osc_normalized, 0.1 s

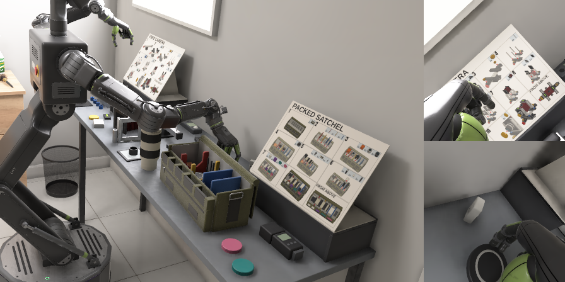R 597 -436 58, 0 0 -100, 46 -89 0, 62, tips 15 7 125, 25 84 125, 6 84 125, -10 41 57, -22 40 52. L 420 354 362, 16 -5 -99, -97 15 -17, 41, tips 15 -8 124, 15 -85 125, 6 -44 74, -10 -40 66, -22 -39 59. Base. Camera -376 -1805 814, 50 78 -38, 86 -50 12

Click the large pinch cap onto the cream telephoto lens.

[-0.028, 0.063, 0.064, -0.003, -0.002, 0.114, 0.02, 0.000, 0.000, 0.000, 0.000, 0.000, 0.000, 0.000, 0.000, 0.000, 0.000, 0.000, 0.000, 0.000, 0.000, 0.000, 0.000, 0.000, 0.000, 0.000, 0.000, 0.000, 0.14, 0.000, 0.000, 0.000, 0.000, 0.000, 0.000, 0.000, 0.000, 0.000, 0.000, 0.000, 0.000, 0.000, 0.000, 0.000, 0.000, 0.000, 0.000]
